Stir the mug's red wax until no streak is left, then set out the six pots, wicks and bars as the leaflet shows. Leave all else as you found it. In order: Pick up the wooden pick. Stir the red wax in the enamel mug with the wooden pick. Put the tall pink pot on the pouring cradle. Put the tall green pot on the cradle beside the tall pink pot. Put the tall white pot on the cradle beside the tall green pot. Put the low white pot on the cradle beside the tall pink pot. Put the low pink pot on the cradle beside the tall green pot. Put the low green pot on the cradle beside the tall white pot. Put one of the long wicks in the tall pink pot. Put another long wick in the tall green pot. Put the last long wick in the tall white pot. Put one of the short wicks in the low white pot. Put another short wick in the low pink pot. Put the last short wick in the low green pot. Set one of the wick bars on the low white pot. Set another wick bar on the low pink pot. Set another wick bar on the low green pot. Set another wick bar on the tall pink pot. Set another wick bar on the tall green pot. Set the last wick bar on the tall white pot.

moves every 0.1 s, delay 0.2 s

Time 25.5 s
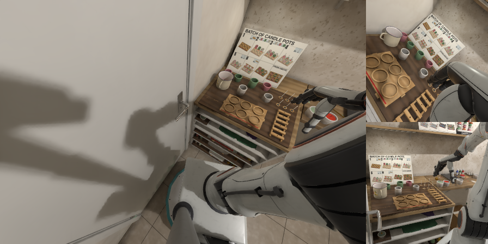C558 R635611331500600500521500598136t521485675i530648677m506649678r482650673l460647646e541525255

hold
Ri499500500m500498500
Ri497500500m500473498r500485502l500497502
Ri494500500m501437479r501441491l502469509
Ri493500499m502422446r502416458l509424494
Rm503443438r503428424l511413455
Rm502475455r501466432l506444432
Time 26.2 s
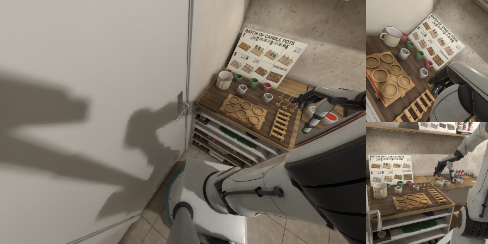C558 R635611331500600500521500598111t521484675i524647677m507586656r483591662l463611655e541525255

Rm501495482r501493463l502483450
R500500500m500498491r501500491l501500480
Ri499501500m500500494r501500498l501501494
R489499508500501501500t500506501i499496500l501501495
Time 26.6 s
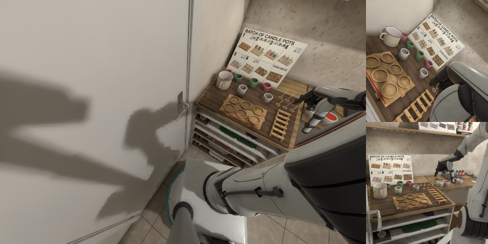C558 R635611331500600501521499598097t521484675i522643678m508562610r485557595l469554590e541525255

R472498520t500511501i500490500
R461497528501502502500t500513501i500488500
R458497531502504503500t500513500i500489500
R459499530502504504500t500513500i500488500
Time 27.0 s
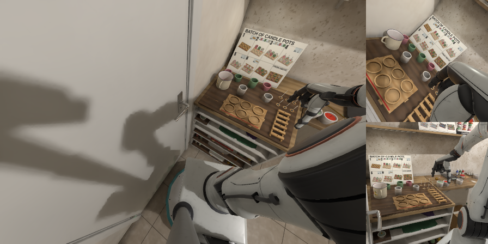C558 R625611339498600501523500597082t522495677i522633678m509562606r486557594l470555585e538526252

R459499530502504505500t500513500i500488500
R460500530502505505500t500513500i500489500
R460499530503505504500t500512500i500488496
R460500529503504504500t500510499i500488490
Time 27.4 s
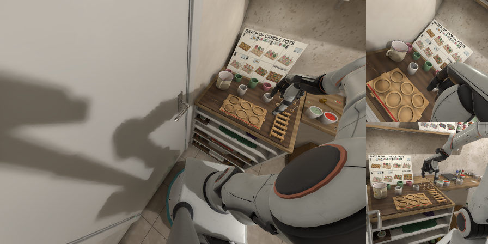C558 R606610352492600503530500595059t522511677i521619678m509562606r486557594l470555585e535526246

R459499530503504505500t500509494i501488482
R460499530502504505500t500510487i502489483
R459500530502504504500t500509484i502490488
R460501530503504504500t500503491i502490496
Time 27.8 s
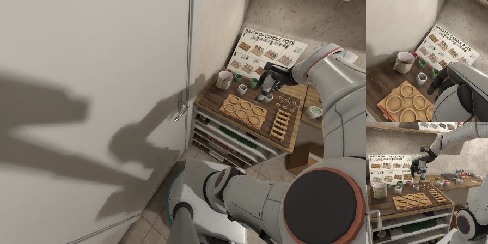C558 R589610366486599505536500593036t522524671i523602661m509562606r486557594l470555585e537527244

R460503530503503504500t501505490i501491499
R461508530502502503500t502509493i501488500
R461513529t502511495i500495500
R470512521t502509498i501495500
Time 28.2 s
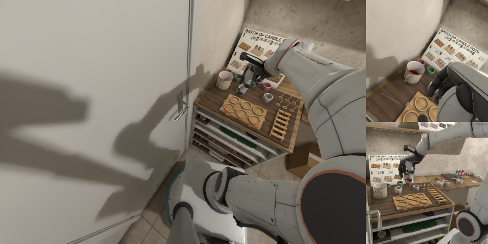C558 R571612379482598508541500591022t523533656i525591657m509562606r486557594l470555585e542526246

R487505509t501506500i501496500
Rt500509500
Rt500499500i500499499
Rt500504498i501493497m500500498r500500498l500500498
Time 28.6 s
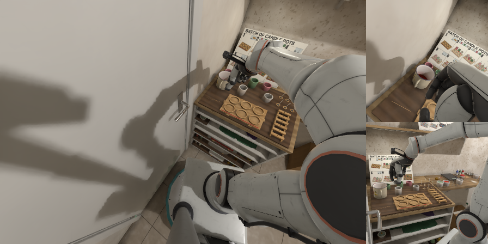C558 R563615384482598508541500591009t525543655i526585657m509562606r486557594l470555585e544525250

Rt500500499i499500500m500500499r500500499l500500499
Rt500505500m500500501
Rt500501501i499501501m500500501r500500501
R501499499t501509497i502492496m500500498r500501498l501500498
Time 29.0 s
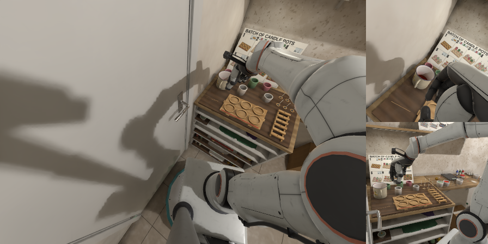C558 R563615384481598509541500591005t524546654i525583656m509562605r486557593l469555584e544526250

Rt500502500i500501500m500501500r500500501l501500501
Ri500502501m500500501
hold
B501500500
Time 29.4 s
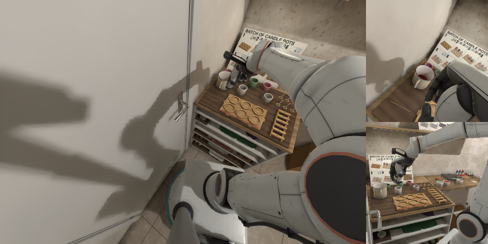C558 R563615384481598509541500591001t525550654i526582656m509562605r486557593l470555584e544526250

B506499500
B512499500
B512499500
hold
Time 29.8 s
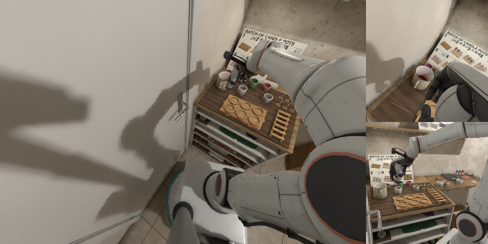C558 R563615384481598509541499591002t525549654i526584657m509562606r486557594l470555585e544526250

hold
hold
hold
hold
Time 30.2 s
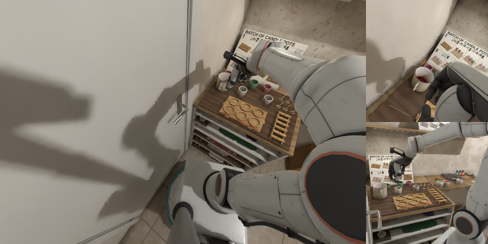C558 R563615384481598509541500591002t525549654i526584657m509562606r486557594l470555585e544526250

hold
R500503499e500504500
R500510499e500510500
R500517499e500517500
R501523500e500520501
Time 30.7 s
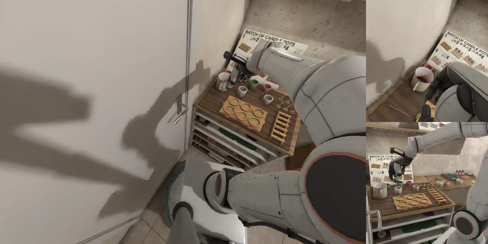C558 R563615384481598509541500591002t525549654i526584657m509562606r486557594l470555585e544526250

R501526500e500521502
R500523499e500520501
R500520499e500520500
R500518499e500521499
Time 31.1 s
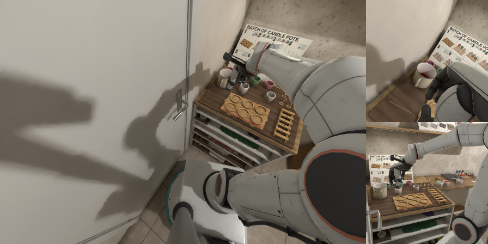C558 R563617384481598509541500591002t525549654i526584657m509562606r486557594l470555585e544527250

R501519500e500521500
R500520499e500521500
R500520499e500521500
R500516499e500521499
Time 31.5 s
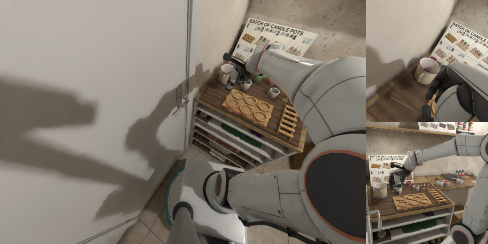C558 R563617384481598509541500591002t525549654i526584657m509562606r486557594l470555585e544527250

R501509500e500517498
hold
hold
hold
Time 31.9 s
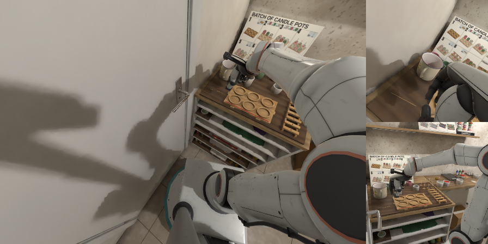C558 R563615384481598509541500591002t525549654i526584657m509562606r486557594l470555585e544526250

hold
hold
R499517507
R498534515
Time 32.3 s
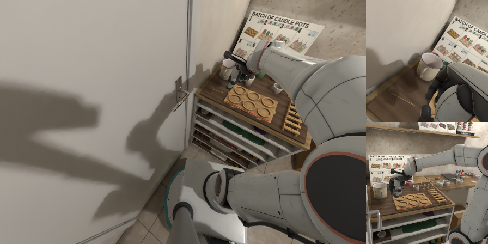C558 R564615384481598509541500591002t525549654i526584657m509562606r486557594l470555585e544526250

R497544519500501501500
R497539518
R498524510
R500507503
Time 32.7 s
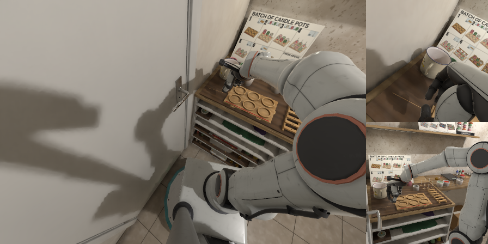C558 R562631392480598508541501591002t525549654i526584657m509562606r486557594l470555585e547525263

hold
hold
R500508499
R500514499
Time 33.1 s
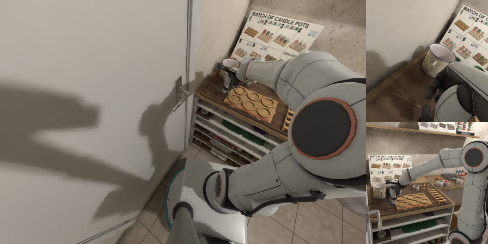C558 R562633393480598509542500591002t525549654i526584657m509562606r486557594l470555585e547526264

R500515500
R500511500
R500509499
R500507499
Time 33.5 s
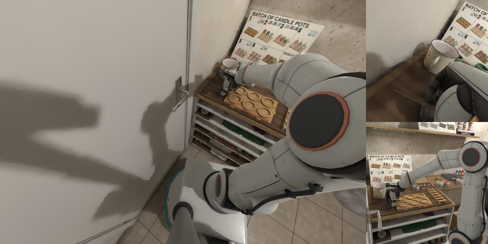C558 R562639393480598509542500591002t525549654i526584657m509562606r486557594l470555585e547526267

hold
hold
R501502499t500502500i500498500
Rt500504500i500495500
Rt500504501
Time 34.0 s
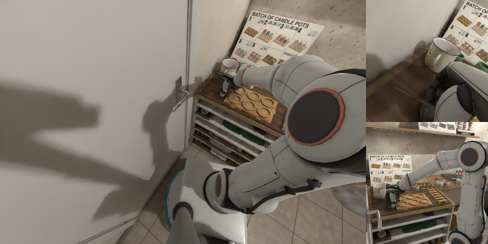C558 R562640393481598509542500591002t525549654i526583656m509562606r486557594l470555585e548526268

Rt499504501i500496501
Ri500496501
Rt499503500i500495500
R500502499500500500500t500503500
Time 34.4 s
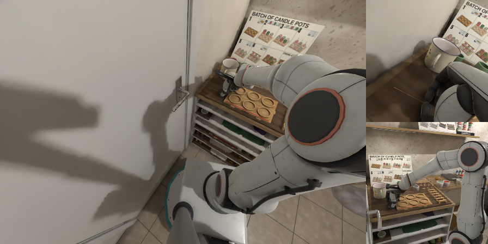C558 R563640393481598509542500591000t525554654i526579657m509561606r486557594l470555585e548526268

Rt500504500
Ri500498500
Rt500503500
Rt500499500m500501500l500500499
Rt500502499i501496498m500501497r500501497l500501497
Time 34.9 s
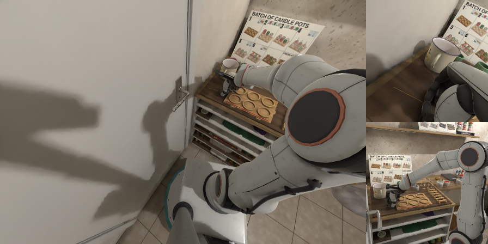C558 R563640393481598510542499591000t525557654i526576657m509561605r486557594l470555585e548526268

Rm500499495r500500496l501500496
R499499499m500500495r500500496l501501496
R499493499500499499500m500500495r500500496l501501496
R499479502499496494500m500500495r500500496l501501496
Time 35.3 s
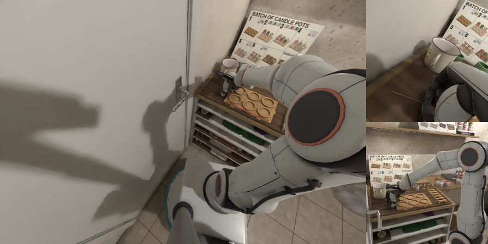C558 R562640393481598510542499591000t525557654i527575656m509561602r486557591l470556582e548526268

R500465506497492488500t500501499i500498499m500500496r500501496l500501497
R500460507496490485500m500501497l500501498
R500459507495490484500t500502499r499502498
R500460507495490484500i500497499m500501499r499502498l500500499
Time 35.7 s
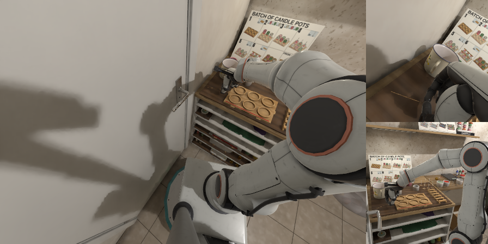C558 R563630394492599506534497594000t524556654i527575656m509562596r486557586l470557577e546526264

R500461508496490484500t501503499m500500498l500500499
R501464510496490485500r500501498l500500498
R502467512496490485500m500500498r500501498
R504471515497489484500i501497498m500501498r500501498l501501498
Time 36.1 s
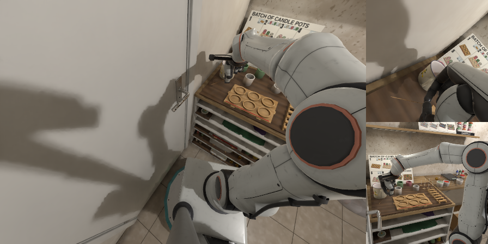C558 R564613398515599500519497598000t524556654i526574657m509563594r486559584l469558576e546526264

R506476518498490484500
R508479523500490484500
R509484526501490485500t500503499
R511488529502490485500
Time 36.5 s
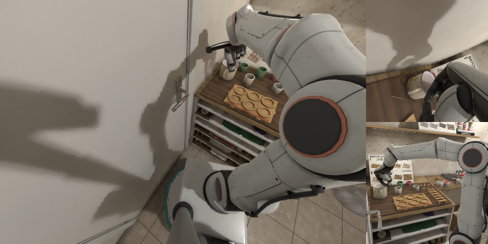C558 R567601405538592500504498600000t525556654i527574657m509564592r486560582l469559574e545526270

R513490531502490484500
R513492532502489484500
R514491532503489484500r500500499
R514492532503489484500
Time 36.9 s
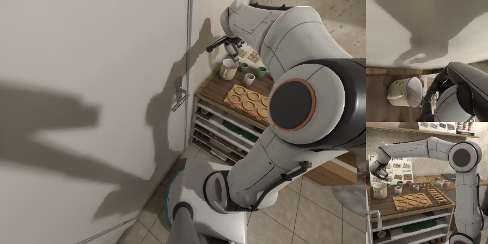C558 R573595418558581508488498599000t524556654i527574657m509564592r486560582l469559574e545528279

R513492530503490485500
R508495518502494490500
R503497505
hold
